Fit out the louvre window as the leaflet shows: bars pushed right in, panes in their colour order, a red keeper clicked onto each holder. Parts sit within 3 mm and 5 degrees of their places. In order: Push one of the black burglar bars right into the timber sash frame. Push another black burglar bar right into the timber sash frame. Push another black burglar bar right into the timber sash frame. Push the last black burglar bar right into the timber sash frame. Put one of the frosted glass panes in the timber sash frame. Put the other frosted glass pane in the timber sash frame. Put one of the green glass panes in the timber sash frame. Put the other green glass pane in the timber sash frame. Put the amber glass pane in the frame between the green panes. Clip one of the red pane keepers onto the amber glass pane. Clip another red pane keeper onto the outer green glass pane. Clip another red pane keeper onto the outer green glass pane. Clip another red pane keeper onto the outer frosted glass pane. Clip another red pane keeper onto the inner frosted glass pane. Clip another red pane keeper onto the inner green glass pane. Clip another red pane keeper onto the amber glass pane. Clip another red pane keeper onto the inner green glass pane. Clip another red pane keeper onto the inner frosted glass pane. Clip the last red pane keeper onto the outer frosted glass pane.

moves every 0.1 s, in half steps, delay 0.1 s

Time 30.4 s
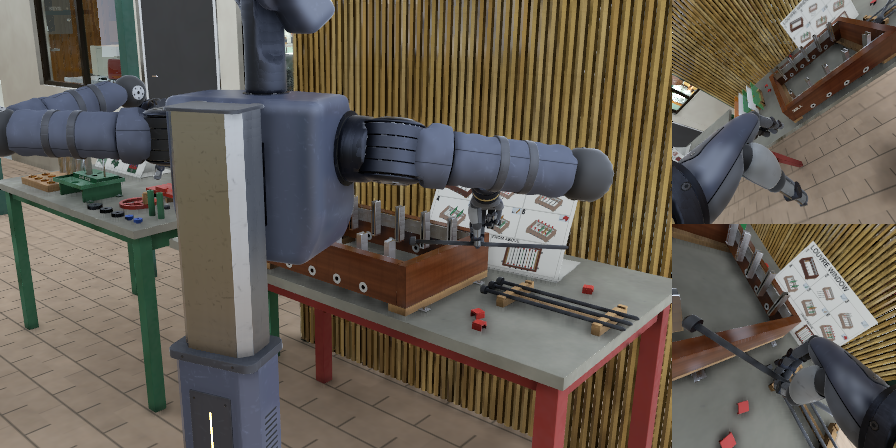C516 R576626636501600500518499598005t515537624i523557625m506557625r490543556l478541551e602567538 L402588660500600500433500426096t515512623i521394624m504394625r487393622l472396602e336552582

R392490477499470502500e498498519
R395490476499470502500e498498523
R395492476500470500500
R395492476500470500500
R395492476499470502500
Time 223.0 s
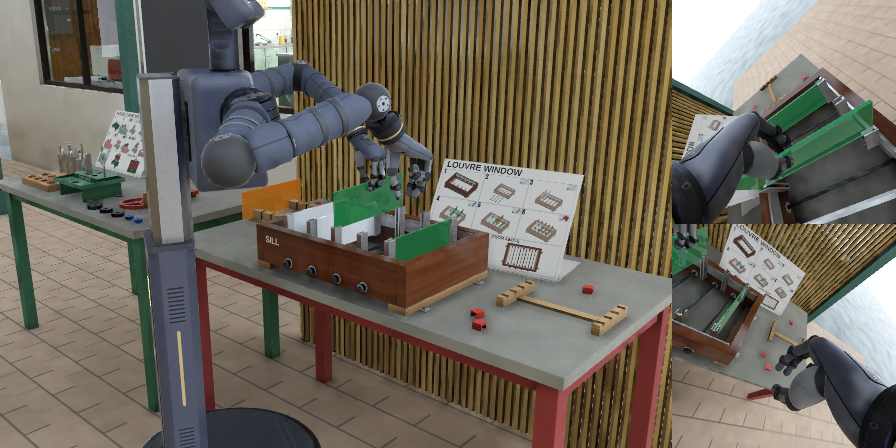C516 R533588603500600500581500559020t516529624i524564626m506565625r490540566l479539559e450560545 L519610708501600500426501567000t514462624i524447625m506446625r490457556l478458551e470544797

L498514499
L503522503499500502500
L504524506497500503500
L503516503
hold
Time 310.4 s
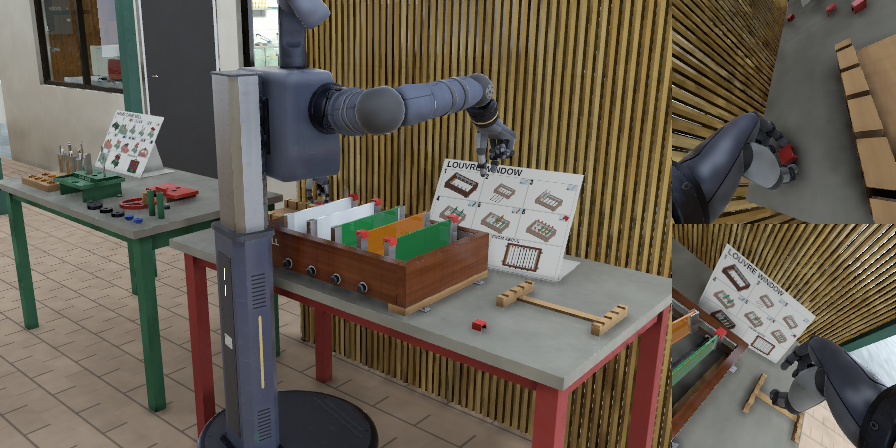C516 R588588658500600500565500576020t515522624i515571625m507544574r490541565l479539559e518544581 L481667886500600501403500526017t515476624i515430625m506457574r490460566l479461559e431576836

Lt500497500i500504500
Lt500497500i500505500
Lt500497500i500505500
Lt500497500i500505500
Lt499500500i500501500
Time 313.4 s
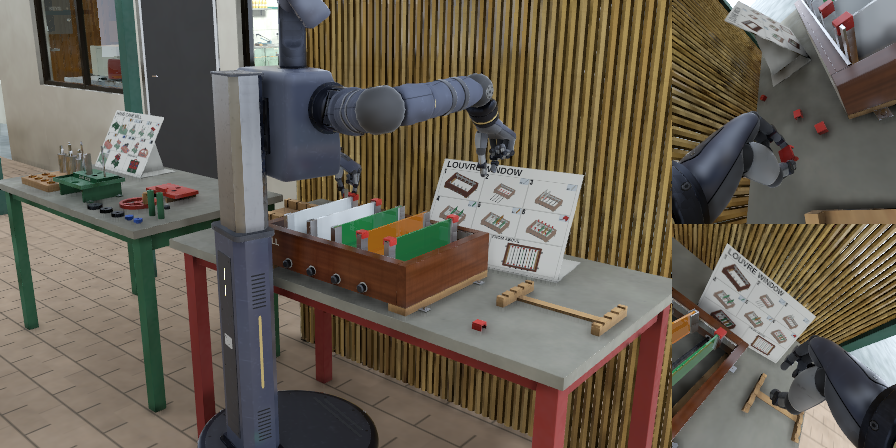C516 R588588658500600500565500576020t515522624i515571625m507544574r490541565l478539559e518544581 L508641817500600501412500547008t516470624i515439625m507455562r490457556l478458551e416562834

L540474399500508500500
L540474399498508499500
L540474399498510499500
L541474398500510500500e583512512
L541472398500510500500e594512506
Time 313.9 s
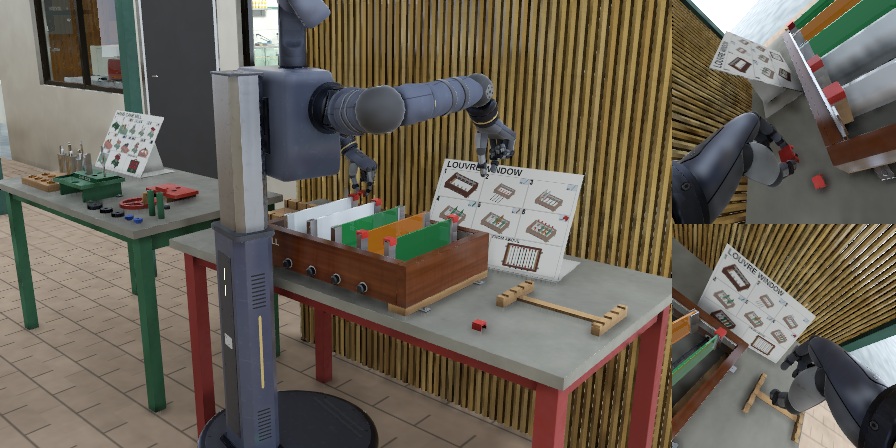C516 R588588658500600500565500576020t515522624i515571625m507544574r490541565l478539559e518544581 L519634790500600500416500555008t516470624i515439625m507455562r490457556l478458551e431566838

L540472399500508500500e602512498
L540474399500508500500
L540474399498510499500
L540472399498510499500
L540472399500508500500
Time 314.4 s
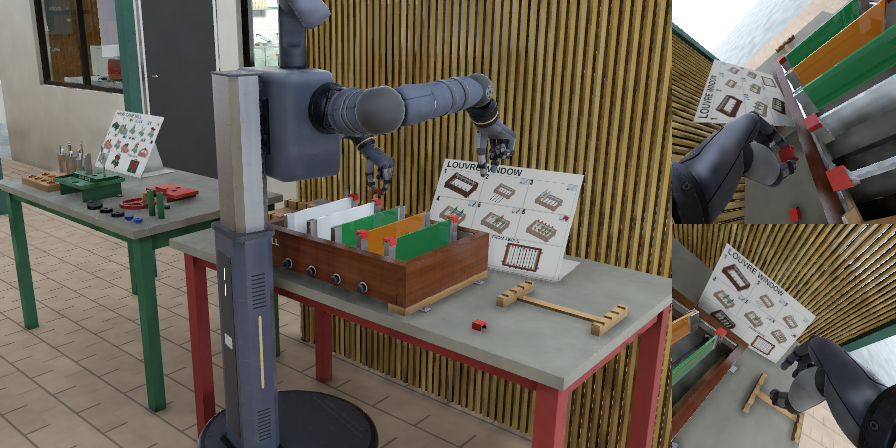C516 R588588658500600500565500576020t515522624i515571625m507544574r490541565l479539559e518544581 L530626762500600501421500562008t516470624i515439625m507455562r490457556l478458551e459570837

L541472400500508500500e617496457
L539478401500510500500
L530498419500508500500
L522518442498506499500
L512518470
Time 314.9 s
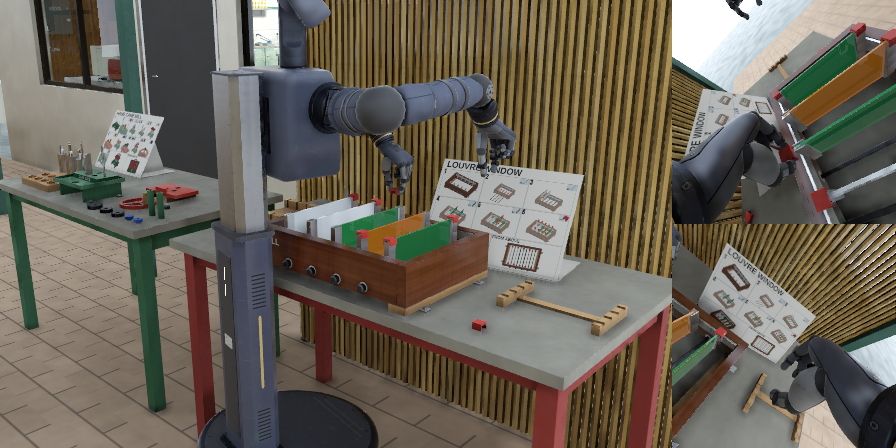C516 R588588657500600500565500576020t515522624i515571625m507544574r490541565l479539559e518544581 L541620737500600501427499568008t516470624i515439625m507455562r490457556l478458551e488572825

Lt503466485
L499504502
hold
hold
hold
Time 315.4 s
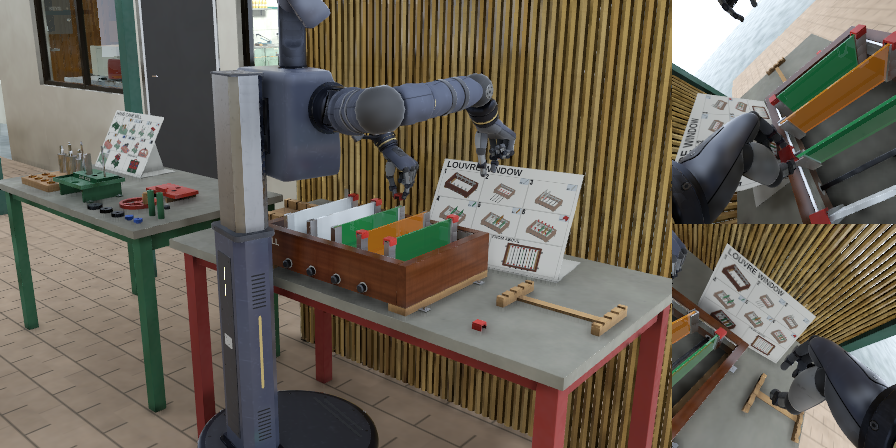C516 R588588658500600500565500576020t515522624i515571625m507544574r490541565l479539559e518544581 L542622733500600500428500569008t515470624i515439625m507455562r490457556l478458551e491574823

L501516498502502501500
L501530498503502503500
L501534498
L500528500
L500524500
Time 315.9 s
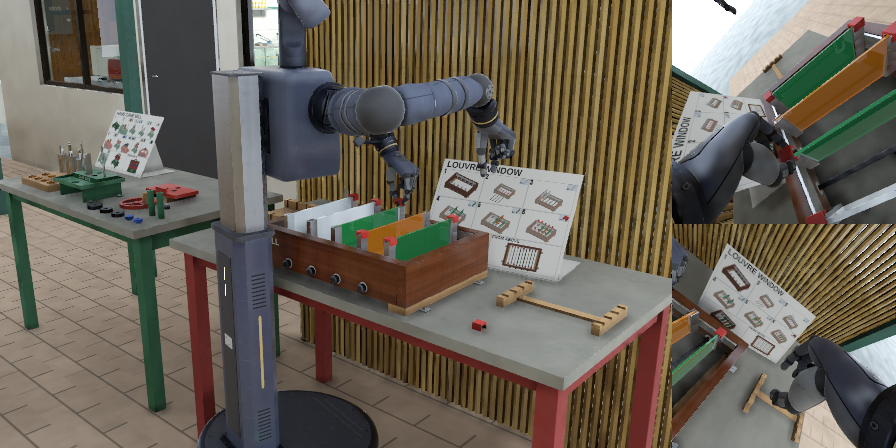C516 R588588658500600500565500576020t515522624i515571625m507544574r490541565l479539559e518544581 L543627733499600501428498570008t515470624i515439625m507455562r490457556l478458551e491576822

L499524502
L497524501
L497526501
L499528502
L499522502
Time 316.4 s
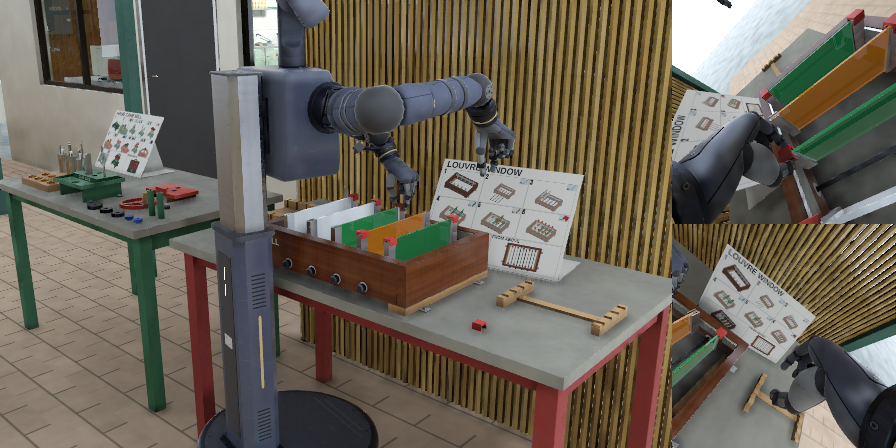C516 R588588658500600500565500576020t515522624i515571625m507544574r490541565l479539559e518544581 L543630732500600501428499570008t515470624i515439625m507455562r490457556l478458551e490579821

L499508502
L499494502
L499494502
hold
hold
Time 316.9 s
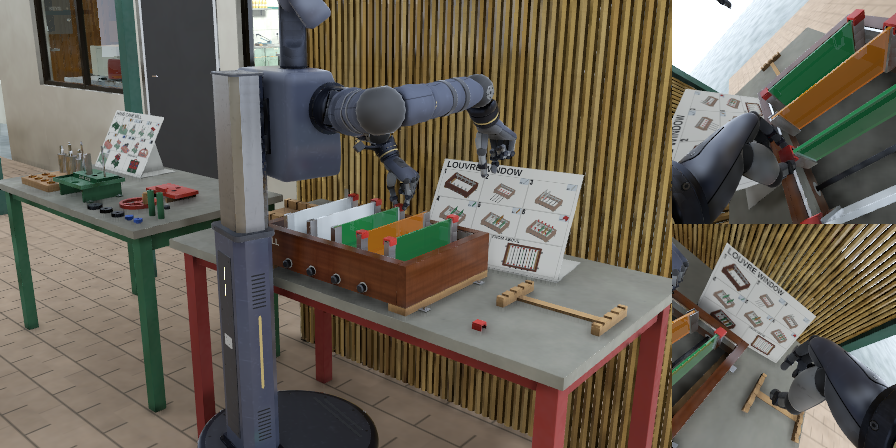C516 R588589657500600500565500576020t515522624i515571625m507544574r490541565l479539559e518544581 L543630732498600501428498570008t515470624i515439625m507455562r490457556l478458551e491579821

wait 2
Lt503475491i505526489
Lt501491497i502509497
Lt500501500i500499500
Lt500502500i500498500
Lt500503500i500497500
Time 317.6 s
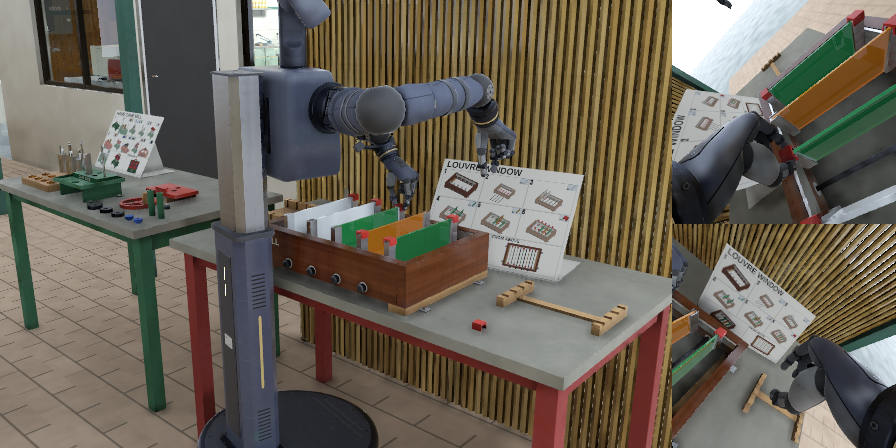C516 R588588657500600500565500576020t515522624i515571625m507544574r490541565l479539559e518544581 L543630732499600501428498570010t515471624i516437625m507455562r490457556l478458551e491578821

L500500500t500504500i500497500
Lt500506500i500493500m500501505r500502504l501502502
Li500495500m500501506l500501503
Lm500500506r500502507l501502506
Lm499500506r500500504l500501504
